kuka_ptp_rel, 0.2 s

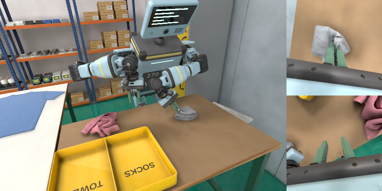R joints 127 65 -82 125 100 -99 86, 414 -290 944, 0 1 -100, -42 -91 -1, 35. L joints 122 -15 -103 78 -108 112 -95, 482 -51 851, 36 54 -76, 2 -82 -57, 4. Torso joints 345. Base. Camera 1155 -486 1333, -86 29 -43, 34 94 -6

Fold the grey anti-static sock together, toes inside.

L: PTP_REL {A1 0.01, A2 -0.18, A3 -0.09, A4 -0.28, A5 0.01, A6 0.15, A7 0.17}
L: GRIP(0.0)
